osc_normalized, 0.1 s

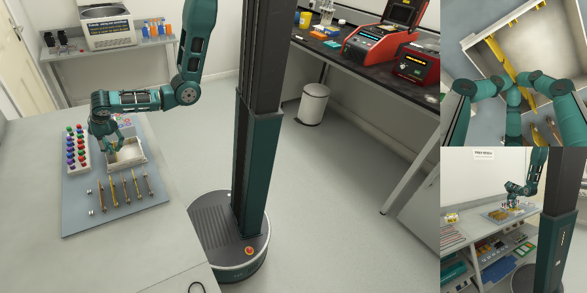R 451 -18 57, -5 -1 -100, -65 76 2, 6, tips 0 -10 151, 11 7 153, -9 5 151. Base. Camera 238 793 705, -19 -73 -65, -97 25 0

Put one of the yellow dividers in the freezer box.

[-0.002, 0.006, 0.044, 0.000, 0.000, 0.000, 0.79, 0.000, 0.000, 0.000, 0.000, 0.000, 0.000, 0.000, 0.000, 0.000, 0.000, 0.000, 0.000]
